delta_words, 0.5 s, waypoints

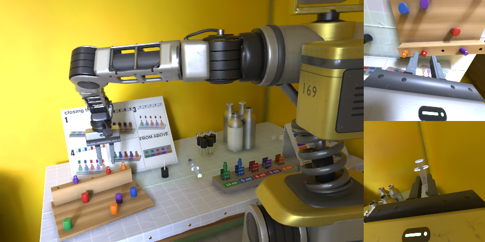R 536 248 1137, -11 2 99, 99 0 11, 15. L -284 430 884, 0 100 0, -97 0 -26, 30. Base. Camera 1293, -1 31 95, 100 4 0

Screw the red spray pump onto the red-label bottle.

R close 15 L down 31 away 1 tipaway 0 close 4 B500500500
